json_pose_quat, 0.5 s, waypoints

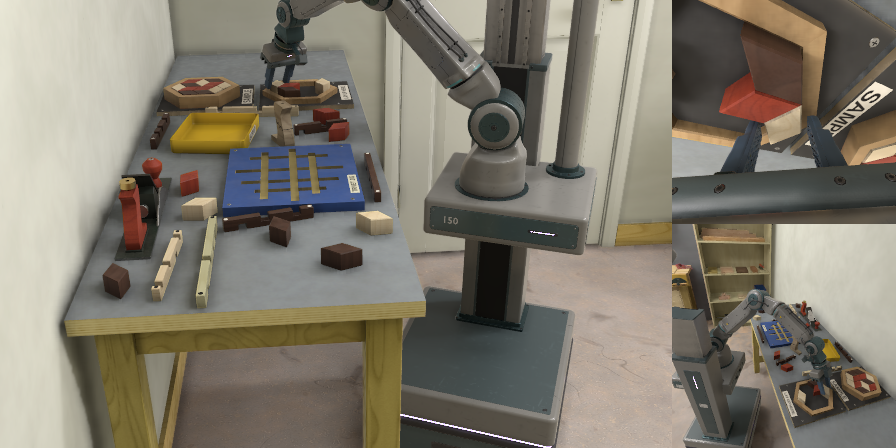R -173 -628 50, -26 -37 -89, 82 -58 0, 46. Base. Camera 1702 239 648, -84 -31 -45, -34 94 -2
{"arm": {"position": [-0.173, -0.628, 0.050], "rotation": [0.106, 0.865, 0.446, -0.204], "gripper": 0.046}, "base": [0.000, 0.000, 0.000]}

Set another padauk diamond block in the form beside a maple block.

{"arm": {"position": [-0.138, -0.625, 0.086], "rotation": [0.117, 0.838, 0.495, -0.198]}}
